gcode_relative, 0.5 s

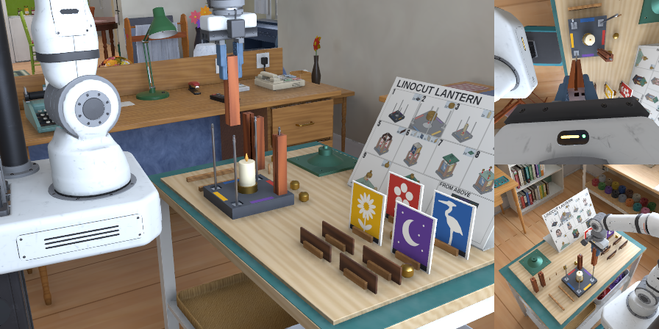R 377 71 1157, 0 1 -100, 99 11 1, 24. Base. Camera -30 -1060 1368, 34 88 -33, 93 -37 -3

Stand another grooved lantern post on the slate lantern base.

G91 G1 X-0.9 Y-2.1 Z-9.2 A0.0 B0.2 C-0.1 S12.6
